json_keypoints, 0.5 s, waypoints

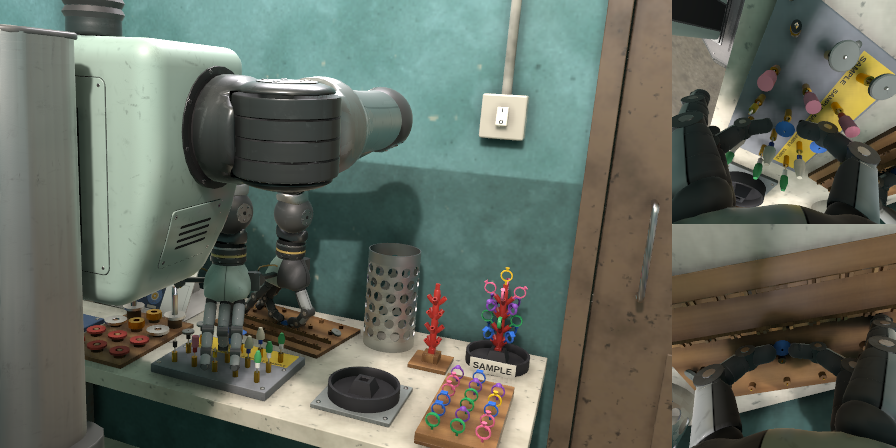R 575 5 9, 1 5 -100, 25 97 5, 12, tips 0 -17 128, 23 95 136, 0 12 130, -23 95 136. L 348 3 46, -9 -4 -100, 90 43 -10, 25, tips 0 22 128, 23 -86 141, 0 -20 130, -23 -85 142. Base. Camera -531 -540 500, 91 36 -22, 38 -92 5
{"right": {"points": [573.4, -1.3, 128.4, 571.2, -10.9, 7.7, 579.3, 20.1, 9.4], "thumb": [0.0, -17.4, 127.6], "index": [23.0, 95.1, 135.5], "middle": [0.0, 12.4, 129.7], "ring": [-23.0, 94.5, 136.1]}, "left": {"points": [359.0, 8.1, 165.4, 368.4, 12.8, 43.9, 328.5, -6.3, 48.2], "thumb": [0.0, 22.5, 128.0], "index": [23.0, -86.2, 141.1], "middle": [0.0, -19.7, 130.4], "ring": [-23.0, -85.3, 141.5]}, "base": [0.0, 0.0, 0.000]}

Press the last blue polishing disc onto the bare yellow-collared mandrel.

{"right": {"points": [574.0, -4.0, 135.1, 573.2, -7.6, 14.7, 578.1, 11.7, 15.8], "thumb": [0.0, -15.8, 127.4], "index": [23.0, 94.1, 136.4], "middle": [0.0, 8.6, 128.5], "ring": [-23.0, 88.6, 139.8]}, "left": {"points": [359.2, 9.7, 179.7, 368.0, 14.2, 58.2, 329.2, -4.4, 62.4], "thumb": [0.0, 21.1, 129.0], "index": [23.0, -101.5, 129.8], "middle": [0.0, -20.3, 130.6], "ring": [-23.0, -101.9, 129.2]}, "base": [-0.1, -0.1, 0.000]}
